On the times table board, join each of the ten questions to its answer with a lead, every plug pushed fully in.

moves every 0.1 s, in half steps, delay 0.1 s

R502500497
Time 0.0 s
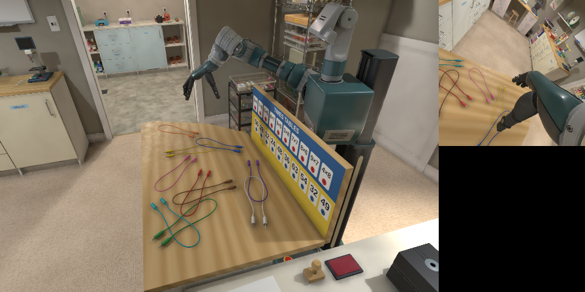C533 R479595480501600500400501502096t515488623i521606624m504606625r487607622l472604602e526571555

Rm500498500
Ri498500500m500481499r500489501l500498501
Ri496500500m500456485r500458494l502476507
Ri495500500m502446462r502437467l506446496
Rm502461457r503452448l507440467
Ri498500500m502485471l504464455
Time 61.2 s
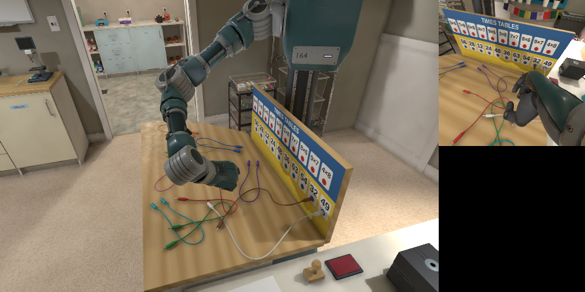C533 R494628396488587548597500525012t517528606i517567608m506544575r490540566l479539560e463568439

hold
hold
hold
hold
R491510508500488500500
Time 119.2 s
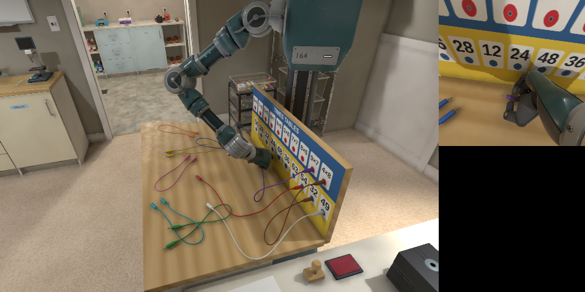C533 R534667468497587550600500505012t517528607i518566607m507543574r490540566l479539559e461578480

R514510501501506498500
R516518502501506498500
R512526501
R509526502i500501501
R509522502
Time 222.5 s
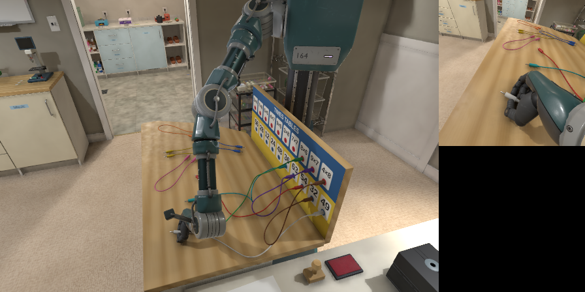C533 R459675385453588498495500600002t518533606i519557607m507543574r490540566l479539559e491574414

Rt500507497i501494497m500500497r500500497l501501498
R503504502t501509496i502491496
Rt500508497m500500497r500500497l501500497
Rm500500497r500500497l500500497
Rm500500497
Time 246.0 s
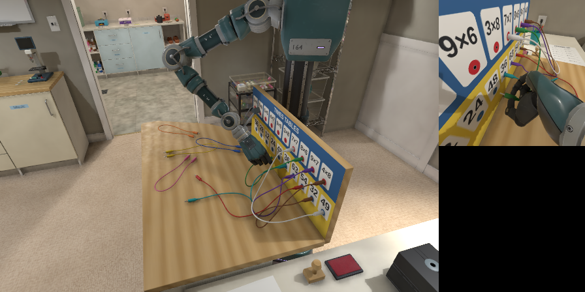C533 R542655453553583516530500404001t518535606i519557607m506545562r490543556l478542551e457565504

R503500500m500500501
hold
hold
hold
R512500504500508500500
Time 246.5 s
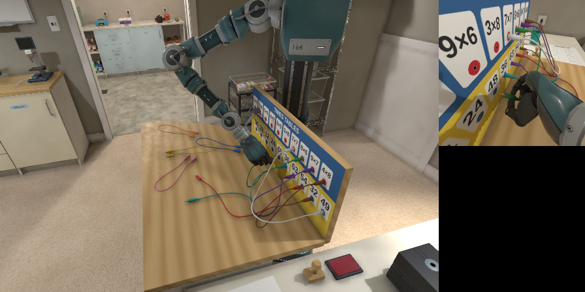C533 R542655453553583516529500404001t518535606i519557608m506545563r490543556l478542551e457565504

R519500505500514500500
R520500507i500495498
R512500504500504500500t500504499e504506505
R510500500
R512498501
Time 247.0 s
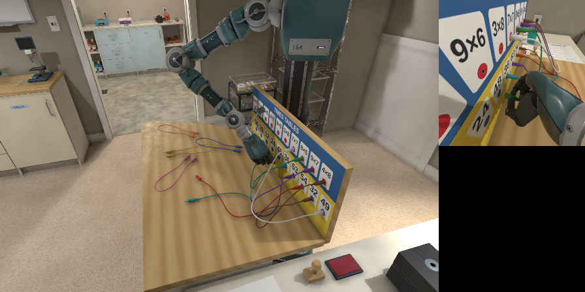C533 R545655454554583513523500403001t517535606i518557608m506545563r490543556l478542551e459568509

R512494504
R509494504
R509496504t501505498
R508498503t501506497i501494497
Rt501507497i501493497
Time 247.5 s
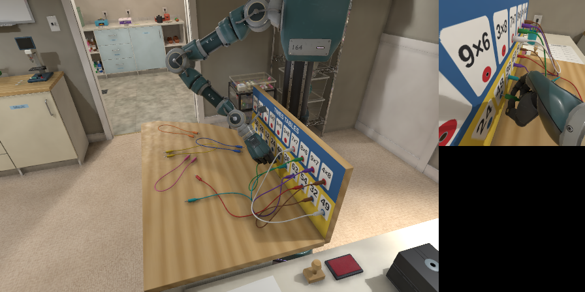C533 R547655454554583513523500403001t517535606i518556608m506545563r490543556l478542551e459569508

Rt502508496i502492496
R508498503498502499500t502511495i502490494
R515498506500508497500t503518490i503484489r500500501l501499500
R523500510502514494500t504522486i504480485
R530498510500518493500r500500499
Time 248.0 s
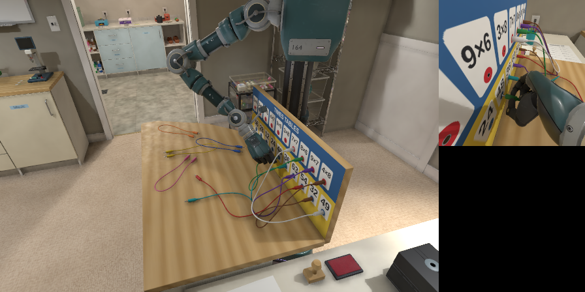C533 R547654454556582511519500402000t516536606i519557608m506545563r490543557l478542552e460570511

R532498511500518493500
R533498513501512496500l500501499
R534498511501508496500t506521487m500500499
R530498510
R528498509
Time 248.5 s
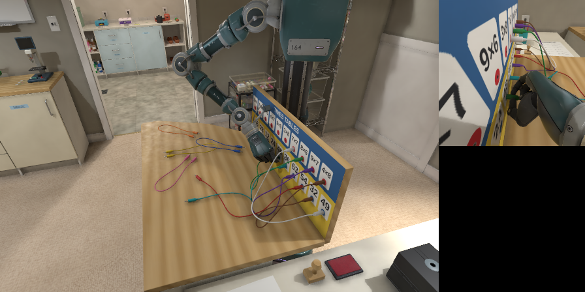C533 R550655455559581504507500400000t513537605i519557608m506545563r490543556l478542551e464574520

R518498503500494500500
R504498498499488502500
R501498498499490502500
hold
R504498501500498500500
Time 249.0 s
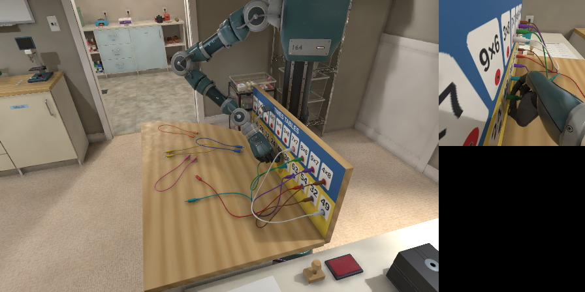C533 R550655455558581507513500401000t513537605i519557608m506545562r490543556l478542551e463573517

hold
hold
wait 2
Rt506515492i503485490m500499503r500499502l501499502
Rt504502499i500498497m500498507r500498506l501497504
Rt504493501i499508499m500501508l500499505
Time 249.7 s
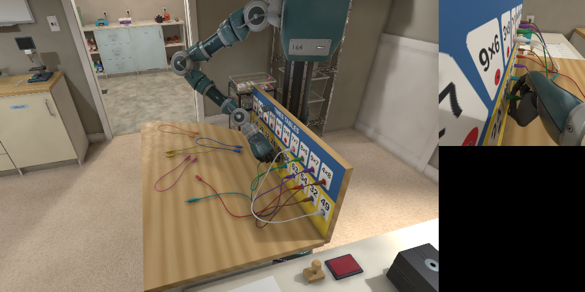C533 R550654455558581508513500401000t513537606i519557608m506545563r490543556l478542551e463573516

Rt504491502i499510500m500500508r500499508l500499506
Rt502490502i499509500r500499506
Rt500496500i499503500m500499503r500499505l501499503
Rt500500499r500500503
R500500500i500499500
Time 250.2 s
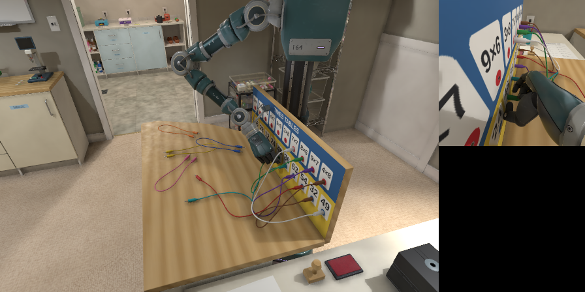C533 R550654455558581508513500401014t518526607i517567607m506544574r490540566l479539559e463573516

R488490496m500500501
R472478494
R448466493500496500500
R428464498500492500500r500500499
R410480512500482503500r500500498
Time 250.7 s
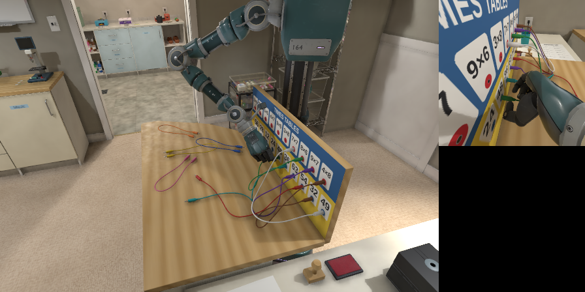C533 R544650454558581508514500401012t518528606i517566607m506543575r490540568l479539559e459567516

R401498528499474504500
R395510536499468504500
R395516543499466504500
R396518544499466504500
R398518545499466504500
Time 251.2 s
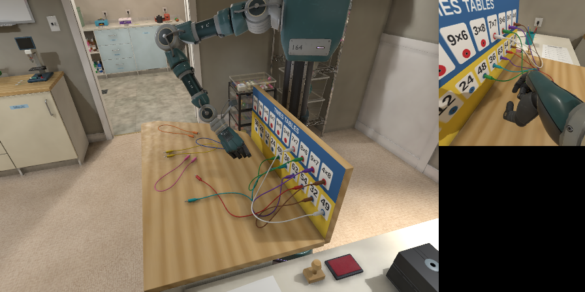C533 R518649461552583520536499407012t518528606i517566607m506543575r490540566l479539559e451547512

R399518544499466504500
R397518543498466506500
R397520543498466506500
R399520541498464503500
R399522541498464503500
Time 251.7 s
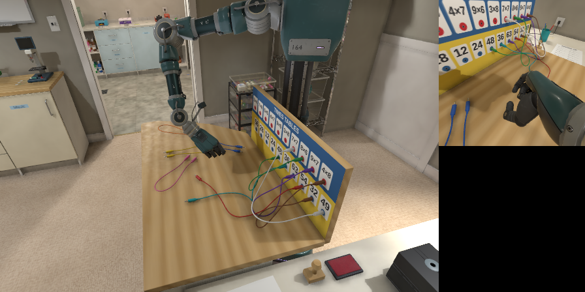C533 R490654473541585532562500422012t518528606i517566607m506543575r490540566l479539559e451543513

R400522542496466505500
R400524542496466505500
R403528542498468503500
R421530535498472503500
R439530527498480503500
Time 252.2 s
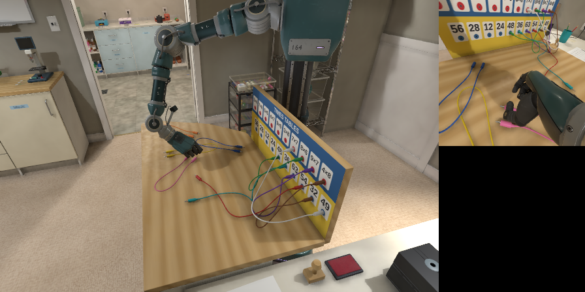C533 R463660484528587540583500444012t518528606i517566607m506543575r490540566l479539559e452550507

R461526518500486503500
R476522512500492503500
hold
R499502502
hold
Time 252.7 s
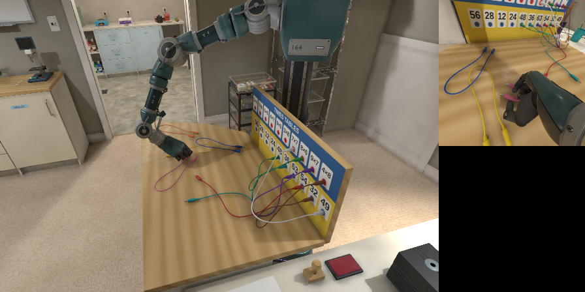C533 R452667488522588542588500453012t518528606i517566607m506543575r490540566l479539559e454558502

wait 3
R504498501
hold
hold
R503498502
hold
R503500502
R510508503498502499500
R515516504500506497500
R513524502
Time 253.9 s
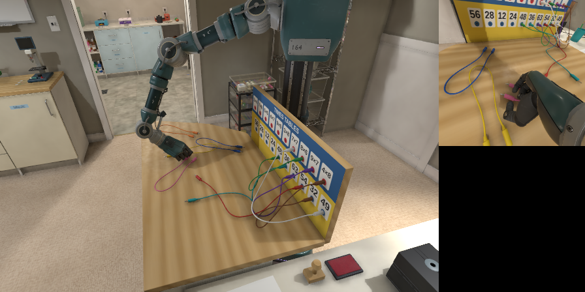C533 R453667488522588542588500453012t518528606i517566607m506543575r490540566l479539559e454558502

R506524502
R504522501
R502518501
R503514502
R503510502t500503500i500498500
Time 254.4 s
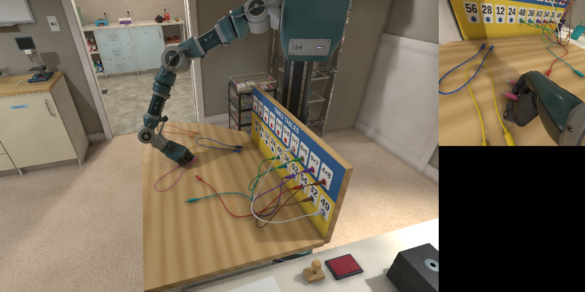C533 R454673488524588541587499451012t518528606i517566607m506543575r490540566l479539559e457565500

Rt500504500i501496500
hold
Rt499503501i500496501
Ri500496501
Rt499502501i500496501
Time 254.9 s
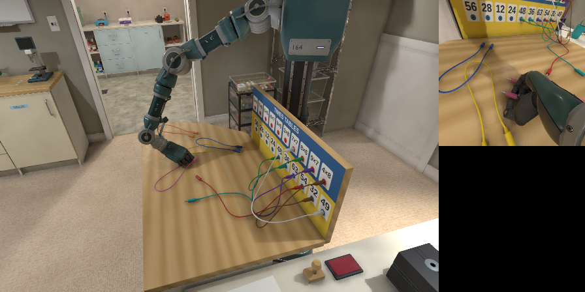C533 R454674488524588541587499451007t519531606i518563607m506543575r490540566l479539559e457566499

Rt499503500i500495500
Ri500495500
Rt499503500
R503502502t499500500i500499500
Rt499504498i501496498m500500498r500500498l500500499
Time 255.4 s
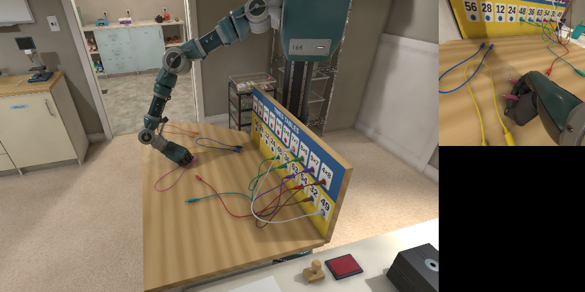C533 R454674488524588541587499451002t519534606i518558607m506543575r490540566l479539559e457566499

R503504502t500508496i502492496m500500497r500500497l500500497
Rt500509496i502491496m500500497r500500497
Rm500500497r500500497l501501497
Rm500500497r500500497
Rm500500497r500500497l501501498
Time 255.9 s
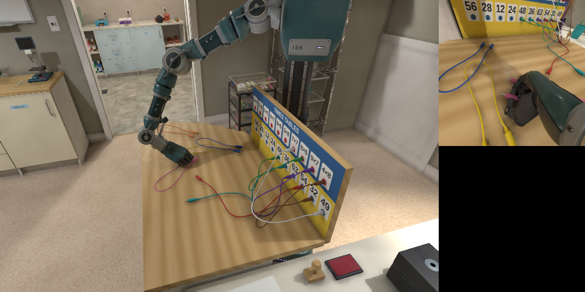C533 R454674489524588541587499451000t519535605i520556607m506543571r490540562l479539556e457566499

R506504502m500500497r500500497l500500498
hold
Rm500500497r500501497l500500498
hold
Rm500500497l500501498
R506502502m500501498r499501499
R504492501
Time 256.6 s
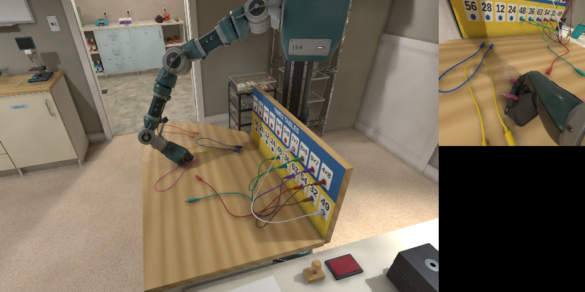C533 R454674489524588541587500451000t519535605i520556607m506543565r491541557l479541552e457566499

R504478501499500502500
R504460501499500502500t500507497i500493497m500501499r500502499l500501500
R503446502t500504498i500496498
R502434501t500503499i500497499
R505430496498502499500
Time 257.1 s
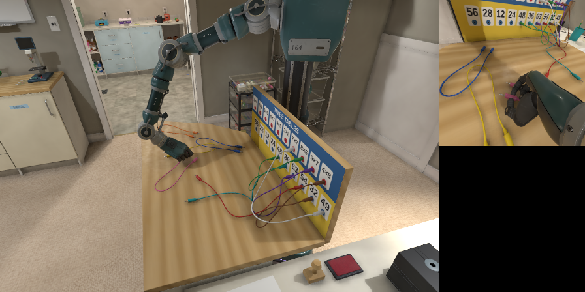C533 R454668488523588541587500451001t519535606i519556607m506545563r490543556l478542551e454558503

R525456471491506498500t499504498i500496498m500500501
R548488441483512499500i500497498
R565504418477518497500t500504498r500500501
R571502410475522496500i501496498
R575494408477526497500t501505498i501495498
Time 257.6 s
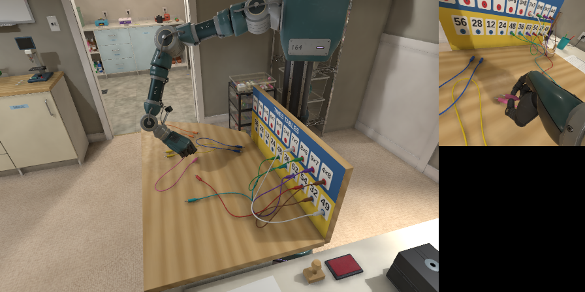C533 R462659477526592530583494445002t518534606i519557607m506545563r490543556l478542551e451549508

R576488410477528497500t500506497i501494497r500500499
R578480411480530497500t500507496m500500499
R580474415484530495500t500508496i501493496
R582466419488532493500t501509496i502492496
R584460423490534493500
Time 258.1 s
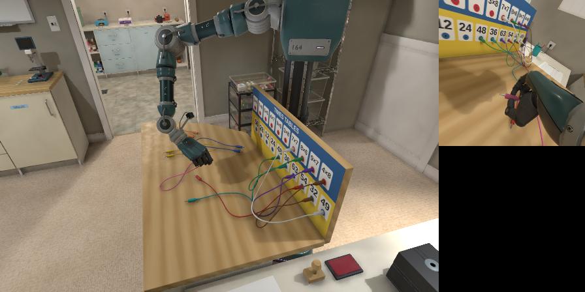C533 R481656453533594506568480429001t518535606i519556607m506545563r490543556l478542551e452549509

R588454431496538492500t501510496i502491496
R592448439502538491500t501510495
R597442455508536489500
R600438471514534488500
R603436493524530488500
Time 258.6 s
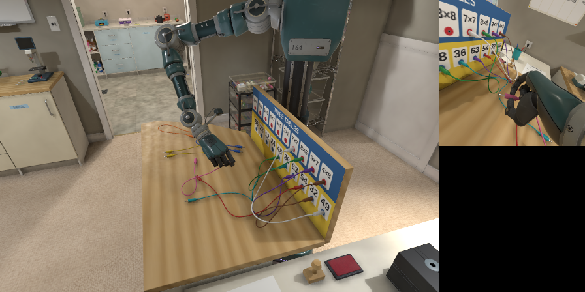C533 R504644435540591493540476412001t518535606i521556608m506545562r490543556l478542551e451548510

R603438513528524489500
R598440529530518490500e493472472
R596452545530510493500e496486479
R592476545521504496500e501514478
R584498531
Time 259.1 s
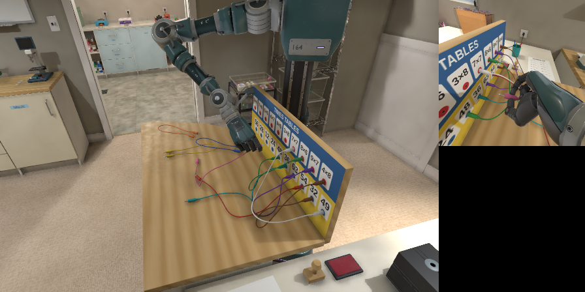C533 R530629440548588506520496402001t518535606i521556608m506545562r490543556l478542551e450543504

R565506517
R543504510t501507496i499494497
R524504505t501504497i499496498
R512502504
Rm500500501
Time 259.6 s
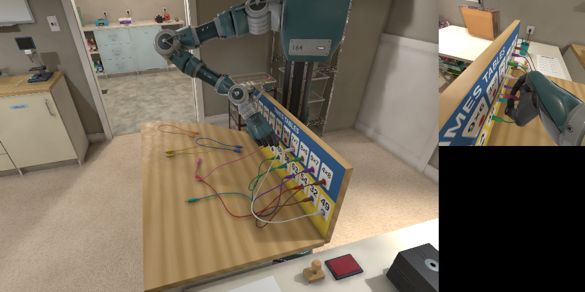C533 R545630445548587509520500402001t519535606i519556608m506545562r490543556l478542551e452552499

Rt500505498r500500501
hold
hold
hold
hold
